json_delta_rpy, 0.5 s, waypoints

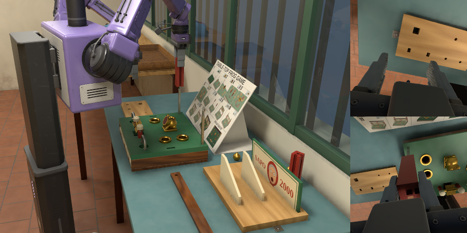R 466 34 297, 0 0 -100, -25 -97 0, 33. L 401 370 171, 0 0 -100, -20 -98 0, 69. Base. Camera -274 -1202 653, 47 80 -38, 86 -50 0

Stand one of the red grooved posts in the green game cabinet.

{"right": {"position": {"x": -1.1, "y": 0.3, "z": -14.1}, "rotation": {"roll": 0.0, "pitch": 0.2, "yaw": 0.0}, "grip": 0.25}, "left": {"position": {"x": -0.3, "y": 0.1, "z": 0.1}}}
